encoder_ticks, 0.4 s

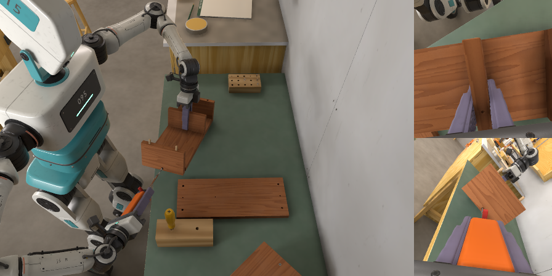R joints 82 73 -112 107 -10 49 25, 381 -136 156, 1 96 -27, 73 18 65, 42. L joints 83 72 -96 117 -86 69 -137, 382 257 72, -1 -28 -96, 0 96 -28, 18. Torso joints 368. Base. Camera 761 -621 1180, -20 59 -78, 95 30 -1
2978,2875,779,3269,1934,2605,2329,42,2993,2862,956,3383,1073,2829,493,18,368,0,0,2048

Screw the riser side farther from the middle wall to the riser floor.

2972,2866,780,3274,1935,2590,2328,32,2992,2874,960,3384,1089,2820,475,0,368,0,0,2048
